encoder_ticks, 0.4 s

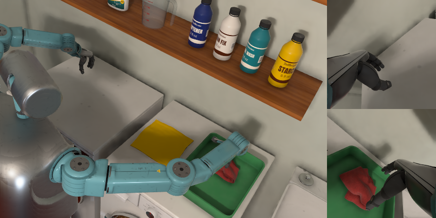R joints 93 53 -82 42 90 -51 -8, 661 -537 958, 4 0 -100, 100 -9 4, 96, tips 15 -12 123, 21 106 124, 4 106 126. L joints 119 47 -121 85 74 -50 56, 641 317 976, 1 0 -100, -99 -14 0, 46, tips 15 -17 125, 21 -77 125, 4 -78 125. Torso joints 271. Base. Camera -302 -686 1982, 65 36 -67, 58 -80 14
3107,2646,1120,2525,3070,1467,1960,96,15,-12,123,21,106,124,4,106,126,3403,2580,671,3020,2894,1480,2683,46,15,-17,125,21,-77,125,4,-78,125,271,0,0,2048

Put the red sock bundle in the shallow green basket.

3107,2666,1107,2606,3031,1472,2040,96,15,-12,123,22,106,124,4,107,126,3403,2579,671,3020,2894,1480,2683,46,15,-16,125,21,-77,125,4,-78,125,271,0,-18,2048
